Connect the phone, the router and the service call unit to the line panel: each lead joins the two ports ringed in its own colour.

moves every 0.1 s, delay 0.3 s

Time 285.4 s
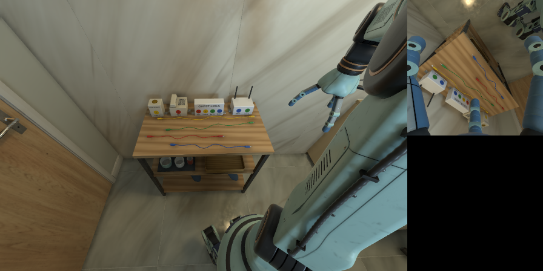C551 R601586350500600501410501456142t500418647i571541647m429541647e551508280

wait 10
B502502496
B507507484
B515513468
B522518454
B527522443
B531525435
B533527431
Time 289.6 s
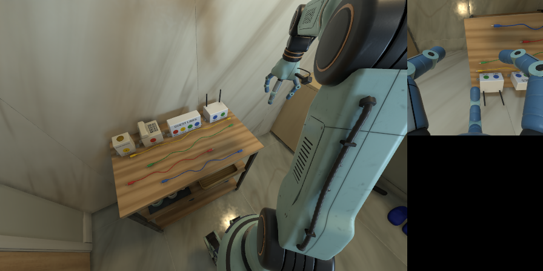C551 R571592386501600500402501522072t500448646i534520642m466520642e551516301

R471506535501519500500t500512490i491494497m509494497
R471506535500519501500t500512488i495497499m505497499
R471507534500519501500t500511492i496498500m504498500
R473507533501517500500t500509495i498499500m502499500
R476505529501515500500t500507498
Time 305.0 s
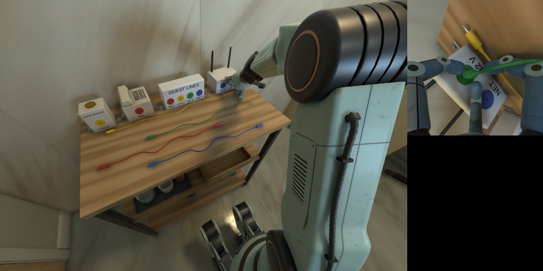C551 R541603418491572569425541448033t500476632i523513633m481512632e543519297

R477486476492512509500
R475489475492513510500i497499500m503499500
R473492475492514510500m505499499
R473494475491515510500
R472496475491515510500
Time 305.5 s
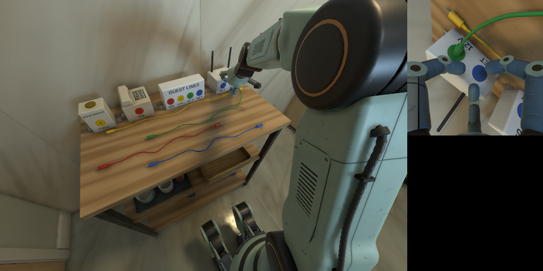C551 R532596408492578563412524459034t500477633i521512633m475512634e541514288

R472497476492515510500
R472499476492515509500
R473499476492515508500
R472499476491515508500
R472499477491515508500
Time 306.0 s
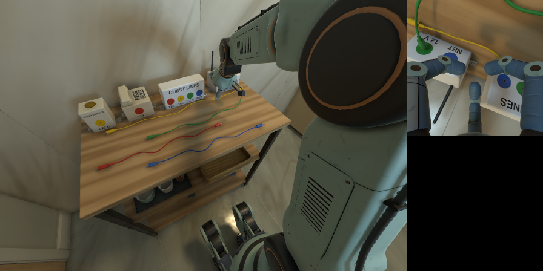C551 R516594394494585552401503484031t500477633i520512633m480511633e539511281

R472500478492516508500
R472501477492517507500
R472501477492516506500
R472501477492516506500
R472501477492517506500
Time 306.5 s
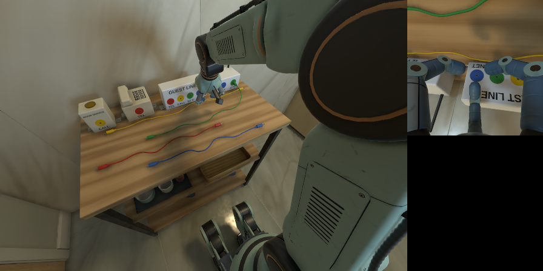C551 R500594379496592539402488518031t500477633i520512633m480511633e537511279

R472501477492517506500
R472501478492517505500
R472502478492517504500
R471502478493516504500
R471502478493517504500
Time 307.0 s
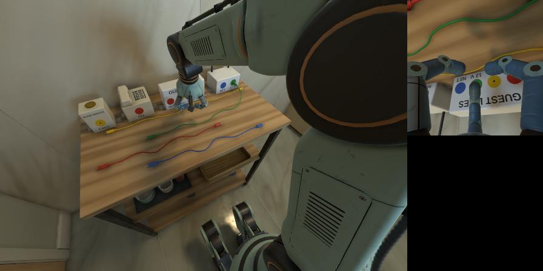C551 R484594366497596527415483550031t500477633i520512633m480511633e534512280

R471502479492517503500
R471502479492518502500
R470502480493518502500
R470502481493517502500
R470503483493517501500
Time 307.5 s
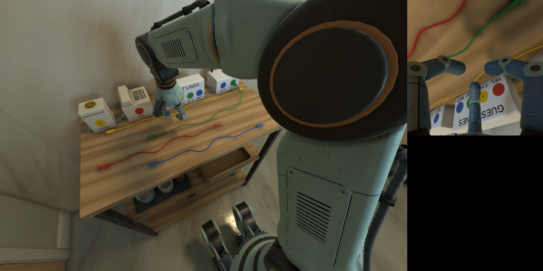C551 R470596355498599515434487574031t500477633i520512633m480511633e528515283

R470504485493517501500
R472504489494515501500
R477504494495512500500
R484504500497508500500
R489503504
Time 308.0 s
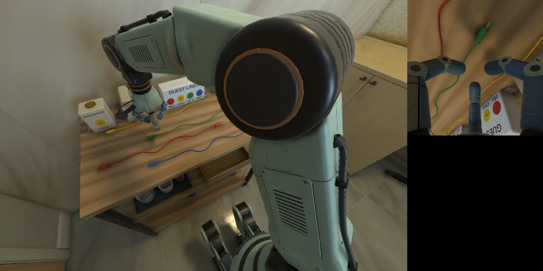C551 R452597346500600503463498593031t500477633i520512633m480511633e518520287

R495502503499501501500
R499501501
hold
hold
R501504498500501500500
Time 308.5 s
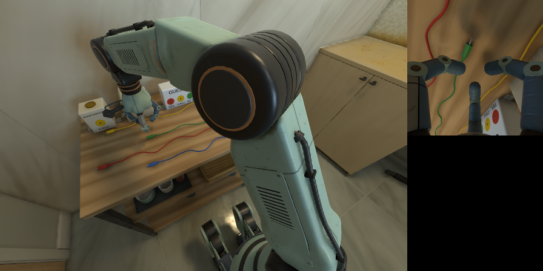C551 R448599346499600500468500595031t500477633i520512633m480511633e514524290

R503509496
R506516493500502500500
R507522492500503500500
R504524495
R501522498
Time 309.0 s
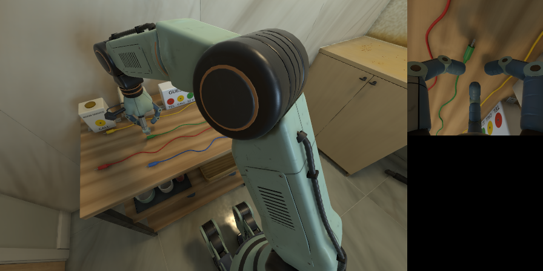C551 R450603345499600500470500596031t500477633i520512633m480511633e515523290

R500517500
R500511500
R501506500
R500502500
hold
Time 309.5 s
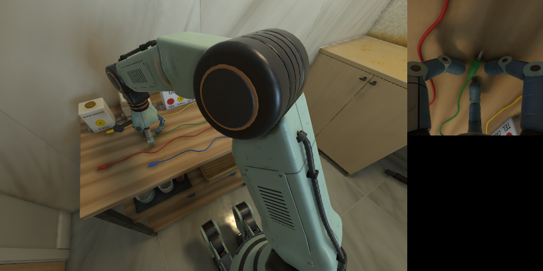C551 R451613343499600500472500596031t500477633i520512633m480511633e514524290

hold
Rt500504500i496497500m504498500
hold
Rt500504500i496497500m504498500
Rt500504500i496498500m504498500
Ri496498500m504498500
Rt500504500i496498500m504498500
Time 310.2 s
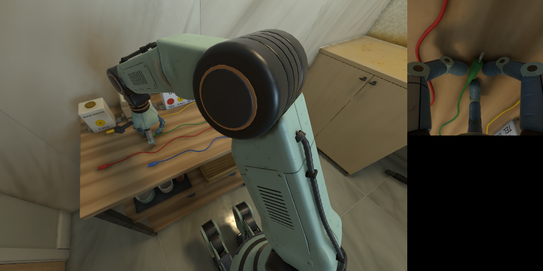C551 R451613343499600500472500596022t500480633i516509632m483509632e514524290

Rt500499500i496498500m504498500
Ri501500500m504498500
Rm504497500
Rm504497500
Rm504497500
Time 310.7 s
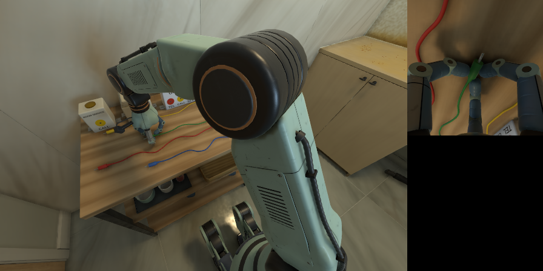C551 R451613343499600500472500596015t500482633i512507633m488507633e514524290

Rt500503499i497498499m502499499
Rt500507497i492496495m505496495
Rt500510494i488493491m509494491
R500497500501501500500t500510494i489493492m510493491
R501490501t500510494i491493493m510493491
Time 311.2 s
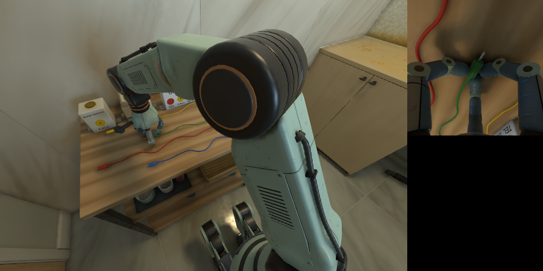C551 R451613343499600500472500596011t500482632i511507632m492505632e514524290

R503482502501503501500m509493493
R506475505501507502500i492493494
R511473508502511502500t500510495m509493493
R514477511503514503500t500509496i493494495m508494494
R516483512503516504500t500508496i495495496m506494495
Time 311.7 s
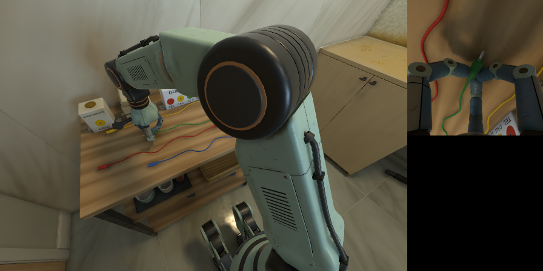C551 R452606344498600501477498597006t500484632i507506630m495505630e517522289

R516487513503517505500
R517490513503517505500
R517493513502517505500
R517495513502517505500
R517497513502517506500
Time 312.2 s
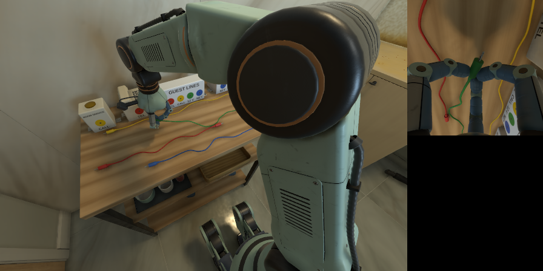C551 R461597352491599509511492599007t500484632i507507630m495505631e525516285

R517498513502517506500
R517498513502517506500
R516499513502517506500
R517500512501517507500
R517501512501517507500t500509495i494494495m507494494
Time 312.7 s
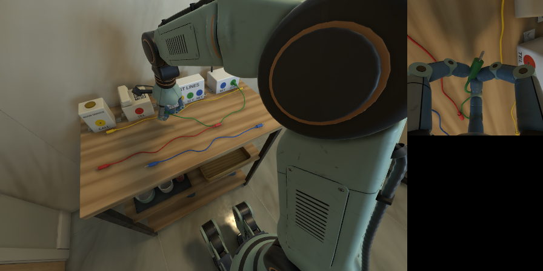C551 R469595359484597516540492591007t500484632i507507630m495505631e531513282

R517501513501517507500t500508496i495494496m507494495
R516502514501516507500
R516502514500516508500i494494496
R516503514500516508500
R516504514500516508500t500509495
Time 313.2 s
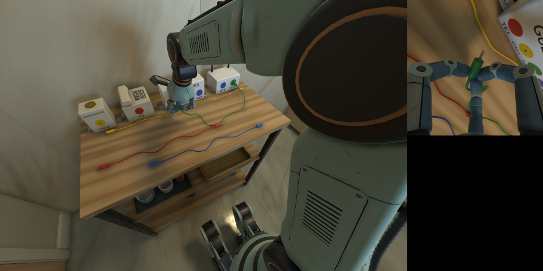C551 R478595366477594524568498574007t500484633i507507631m495505631e535512280

R516505515499516509500
R516506516499516509500
R515509516499516509500
R513512517499515509500
R511515517499513508500
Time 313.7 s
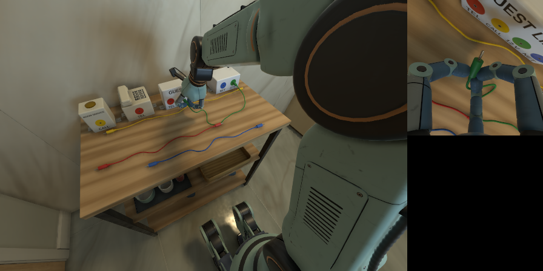C551 R487598374470590530586512550006t500484633i507507631m495505631e537511280

R508517516499510506500
R504517513499507504500
R500513509
R499508504
R499503501501500500500
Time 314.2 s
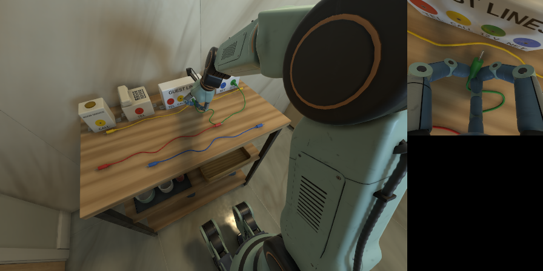C551 R492606383465587535592525530006t500484633i507507631m495505631e536514286

hold
R500500500
hold
R499501501498500499500
R498502503496499498500
R496503507497499498500
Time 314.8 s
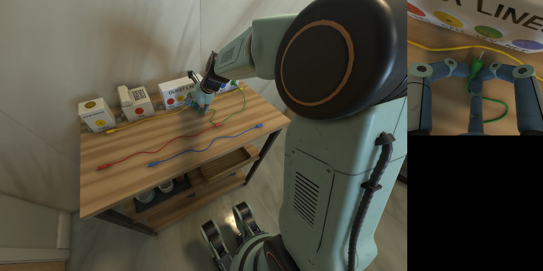C551 R491608384465586536592525529006t500484633i507507631m495505631e536515288

R494502511
R494501511499500500500
R496500509
R498499506
R499497503t500509495i493494494m508493493
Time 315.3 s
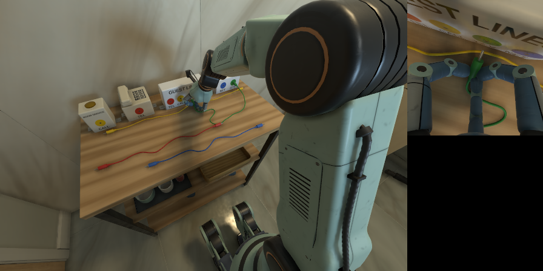C551 R489609388467589532593524529006t500484633i507507631m495505631e534518293

R499496501502500501500i494494495m507493494
R500495501505501502500t500510495i493493494m509493493
R501494502507501503500t500511494i492492493m510492491
R501493502509502505500t500512493i490492491m511491490
R500493502510502505500i490491491m512491490
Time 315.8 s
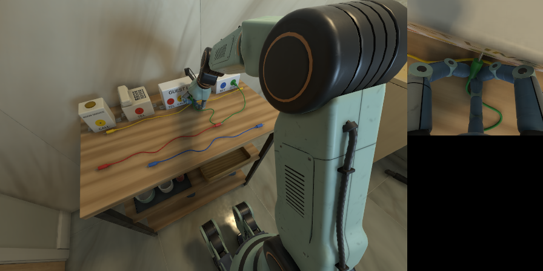C551 R489608390466588533592525530006t500484633i507507631m494506632e534518293

R500493503511502505500
R500495504510502505500
R500497504507502504500
R499497504505502502500
hold
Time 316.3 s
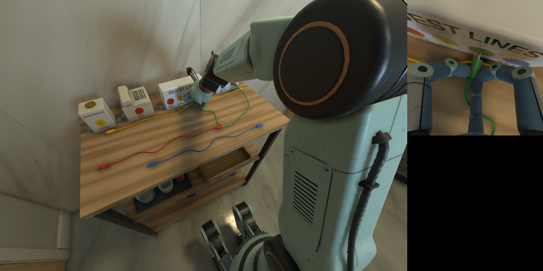C551 R489605390460578548591527531006t500485633i505508631m494506632e536514287

hold
hold
R498499505t500514490i489489488m514489487
R497499508t500515490i488489488m515489487
R496499510
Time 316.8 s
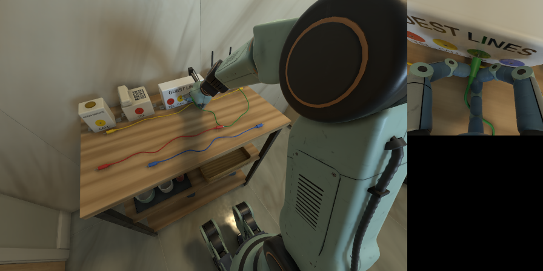C551 R489604391459574553591528531006t500484633i505508631m494506632e536514286

R496500511
R496500511
R497500508
hold
hold
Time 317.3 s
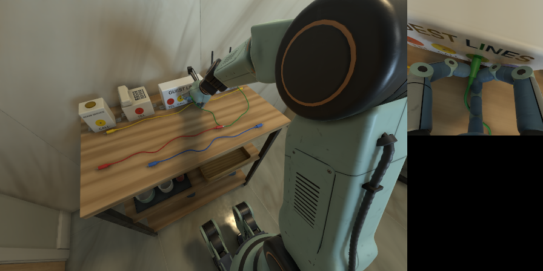C551 R488604393459574553591528532006t500485633i505508631m494506631e536515288

R498500505
R500500502
R501500500
R501500499
R501500499
Rt500513491i490490490m513490489
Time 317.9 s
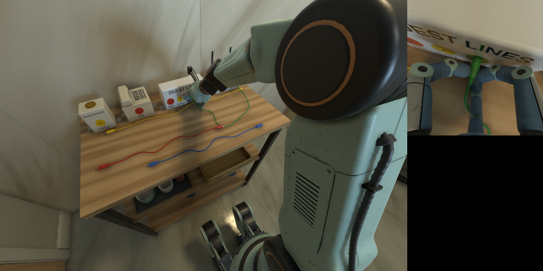C551 R488604392459574553591528532006t500485633i505508631m494506631e536514287

Rt500511493i492491492m511492491
hold
Ri492492492m510492491
Rt500507495i497495495m505495495
R500499500t500499498i506500499m494501499
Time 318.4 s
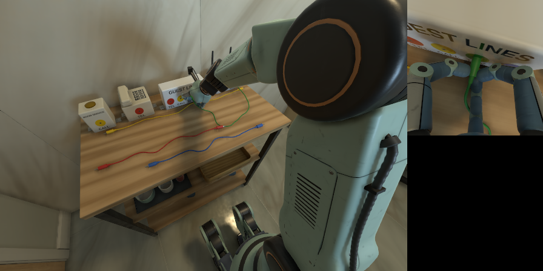C551 R488604392459574553591528531006t500484634i506507631m495505632e536514287

Rt500494499i513504501m486506501
R501499499t500493499i514505502m485506501
R501499498t500493500i512504502m486506502
R501498497t500497500i507502501m490504501
R501494498500499499500i505501501m493503500
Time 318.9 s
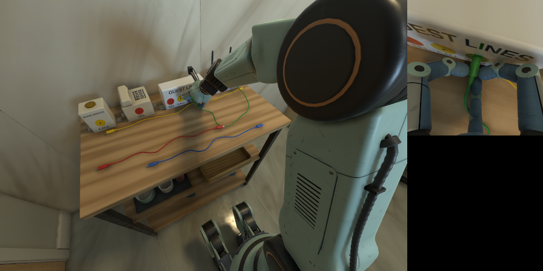C551 R489604392459574553591528531022t500479632i515510631m485509632e536514286

R502489498500498498500t500501500m496502500
R505485494500495495500m499501500
R507483489501492492500i500500501m503499500
R509485487501489489500i498499500m504498500
R510488486500487488500m504498500
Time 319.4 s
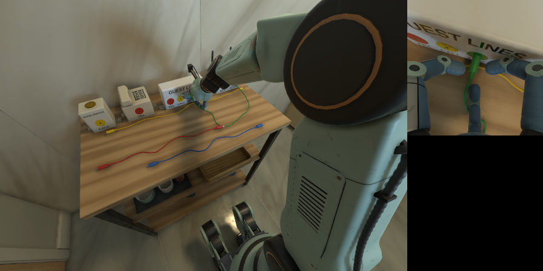C551 R490600390460575552591524535035t500477633i522512633m475514633e537513283

R510492487500486488500
R510494487500485487500
R509497488499485487500
R509498488499485488500
R509498488499485489500
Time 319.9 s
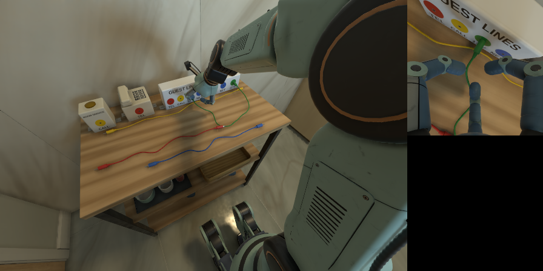C551 R495594382466583544583504556031t500477633i520511633m479512633e539510277

R509498488499485489500
R508500489499485489500
R508501489498484490500
R509501489497484490500
R509501489498484490500
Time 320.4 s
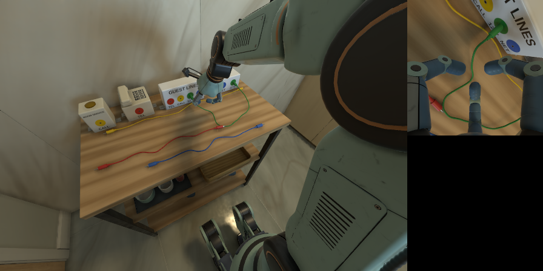C551 R501593375474590534562489577031t500477633i520511633m480512632e540509275

R508501489498484491500
R508501489497483491500
R509502489497483491500
R509502489496483492500
R509502489496483492500
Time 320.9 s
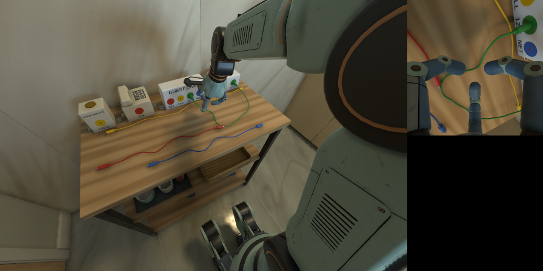C551 R506594369482596523533483593031t500477633i520511633m480512632e540509274

R508502489496483493500
R508503489496483493500
R508503489495483493500
R508503489495483494500
R508503490495484494500
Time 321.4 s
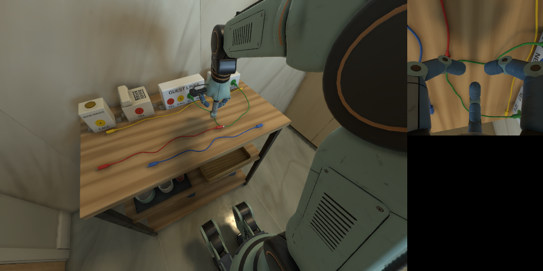C551 R511595362490599512499488599031t500477633i520511633m480512632e540509275

R508504491495486495500
R506504492496488496500
R504504494497492498500
R502504497498495499500
hold
